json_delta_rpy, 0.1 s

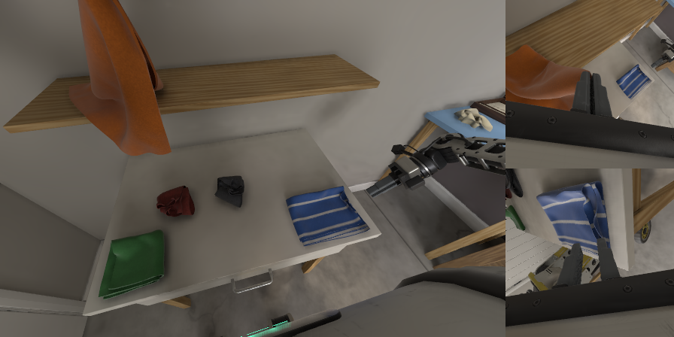R 327 -454 883, 0 71 -71, -1 -71 -71, 22. L 453 97 1371, 48 -54 -69, -76 -65 -2, 3. Base. Head -14 49. Camera 116 -19 1345, 64 -16 -75, -25 -97 0

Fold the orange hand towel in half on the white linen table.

{"left": {"position": {"x": -8.0, "y": -4.0, "z": -3.4}, "rotation": {"roll": 1.4, "pitch": 1.0, "yaw": -1.7}, "grip": 0.03}}
